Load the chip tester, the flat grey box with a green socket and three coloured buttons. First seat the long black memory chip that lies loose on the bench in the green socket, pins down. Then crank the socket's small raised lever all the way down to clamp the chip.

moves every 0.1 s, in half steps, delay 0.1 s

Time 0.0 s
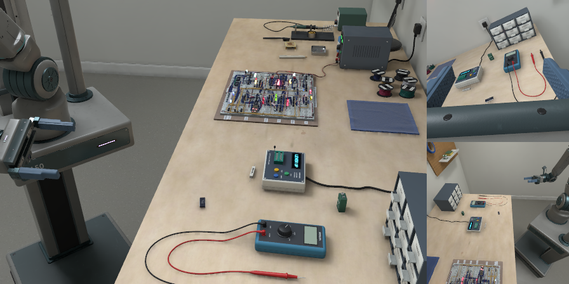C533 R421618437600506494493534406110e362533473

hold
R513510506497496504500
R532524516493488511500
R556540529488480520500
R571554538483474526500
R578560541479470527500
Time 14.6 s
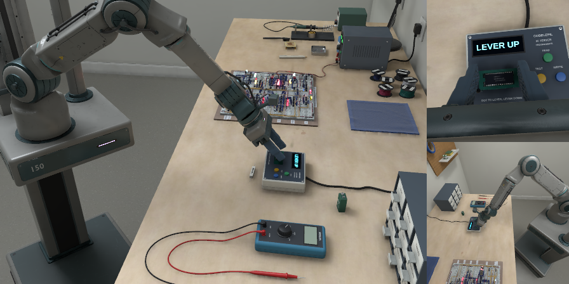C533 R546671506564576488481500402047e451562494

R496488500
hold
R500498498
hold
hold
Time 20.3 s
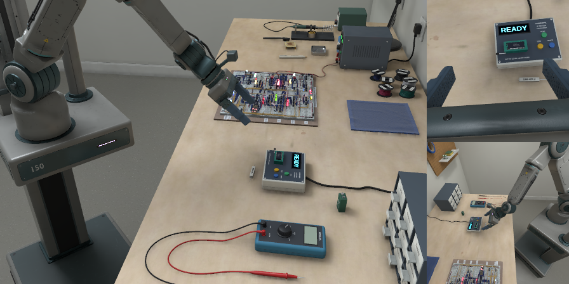C533 R524645520571569486481500402109e431538501

hold
hold
hold
hold
hold
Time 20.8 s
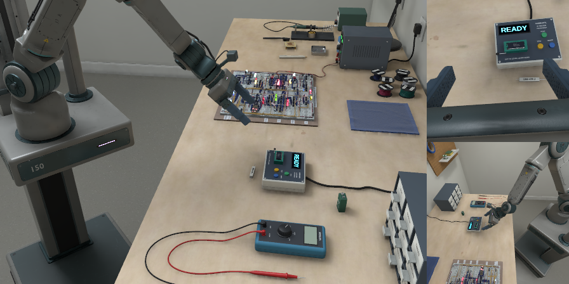C533 R524645520571569486481500402109e431538501

done
